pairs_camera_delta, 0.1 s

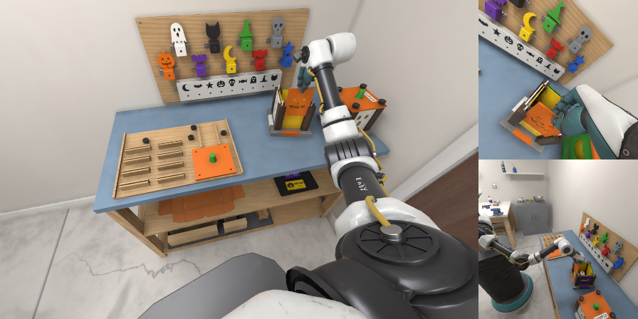R 243 -275 753, -3 58 82, -9 -81 57, 0, tips 15 38 123, 21 51 125, 7 50 125, -10 40 60, -21 38 54. Base. Head -29 49. Camera 641, 1 -63 -78

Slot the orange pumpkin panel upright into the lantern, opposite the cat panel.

position x=+0 y=+25 z=+30 grip=+1 thumb thumb_x=+5 thumb_y=+33 thumb_z=-18 index index_x=-2 index_y=-16 index_z=-8 middle middle_x=-3 middle_y=-17 middle_z=-10 ring ring_x=+0 ring_y=+0 ring_z=+0 little little_x=+1 little_y=+0 little_z=+0 | base forward=+0 left=+0 turn_left=+0.0 | head pan=-0.1 tilt=-0.2
